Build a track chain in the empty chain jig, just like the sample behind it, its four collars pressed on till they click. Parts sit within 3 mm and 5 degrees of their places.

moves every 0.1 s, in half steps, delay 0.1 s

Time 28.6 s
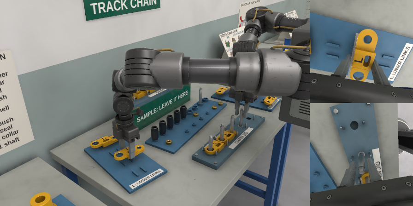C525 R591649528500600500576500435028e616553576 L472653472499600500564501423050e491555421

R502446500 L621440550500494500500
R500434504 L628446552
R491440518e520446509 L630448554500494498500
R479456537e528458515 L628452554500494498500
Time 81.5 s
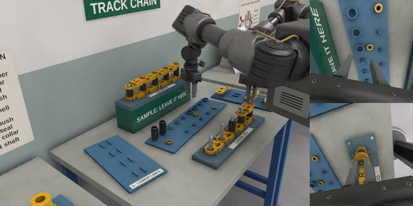C525 R606640545501600501576500435013e647545580 L538639566500600500550500413044e530542510

R513470524500504500540
R530468555500506500540
R545474585500508500540e587474527
R557482612500512500540e605480529
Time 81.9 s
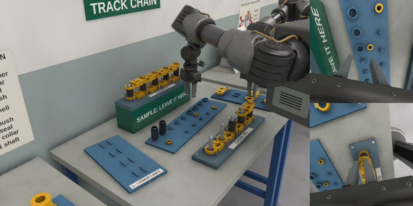C525 R611634554501600501574500433029e657541583 L538639566500600500550500413044e530542510

R560486624500512500533e605484523
R562490626500512500500
R562492626500512500500
R562492624500514500500
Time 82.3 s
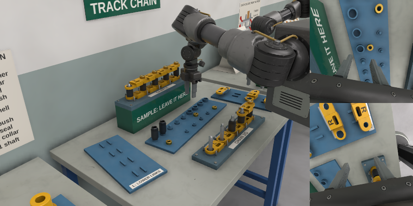C525 R622632578501600500569500427062e677539587 L538639566500600500550500413044e530542510

R562494626500514500500
R562494624502514500500
R562496626502512500500e544498499
R562496624502512500500e530496499
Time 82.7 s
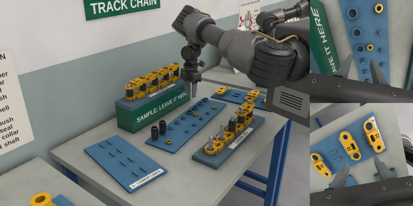C525 R634631602501600500562500421062e689540587 L538639566500600500550500413044e530542510

R560494624502512500500
R558494618502512500500
R555496610502512500500
R541498585502510500500
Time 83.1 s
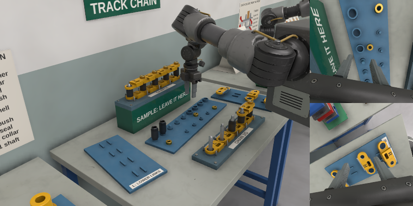C525 R646630624500600500555500417062e691540588 L538639566500600500550500413044e530542510

R526498557
R509498526
R502498508
hold
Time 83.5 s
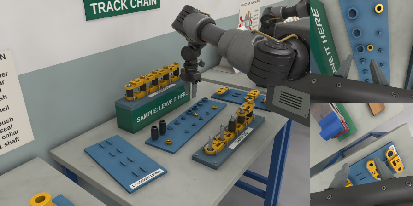C525 R649630632500600500553500415062e689541588 L538639566500600500550500413044e530542510

hold
hold
B499500504
B497500516
B494500534
